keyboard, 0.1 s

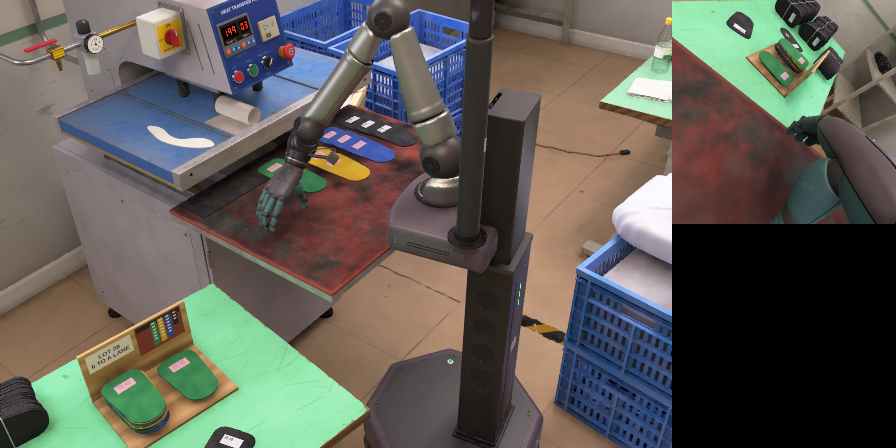R -179 1099 1589, -3 100 2, -63 0 -77, 96, tips 16 -18 120, 21 111 121, 4 112 122, -13 112 119, -28 109 98. Base. Camera 1296, -3 58 82, 100 5 0

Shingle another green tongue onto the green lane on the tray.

> a11 s21
